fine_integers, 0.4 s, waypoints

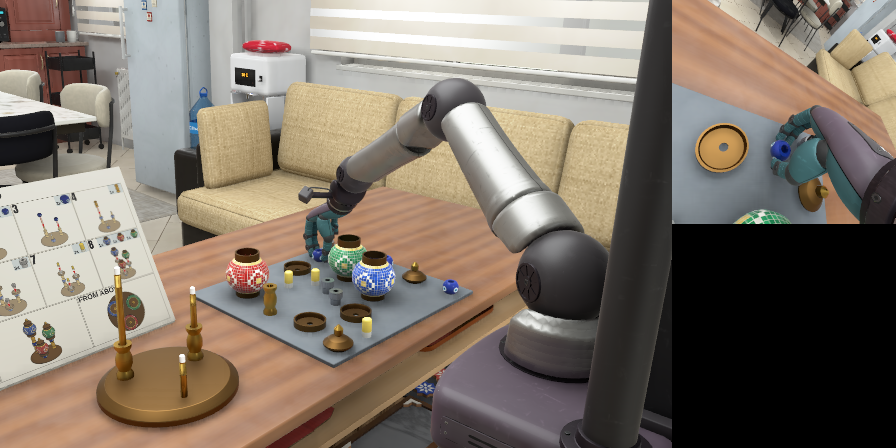R 726 -294 25, 0 0 -100, 95 -31 0, 26, tips 15 26 124, 24 67 125, 6 67 125, -10 40 64, -21 39 58. Base. Camera -220 772 566, 61 -73 -31, -76 -65 2
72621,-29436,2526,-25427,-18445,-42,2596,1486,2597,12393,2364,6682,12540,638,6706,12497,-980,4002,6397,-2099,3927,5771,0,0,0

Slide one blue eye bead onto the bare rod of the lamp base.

71892,-27863,4782,-25425,-18446,-40,1096,1575,3628,12203,2290,6116,12362,604,6271,12321,-974,3991,6005,-1999,3927,5471,-6,16,0
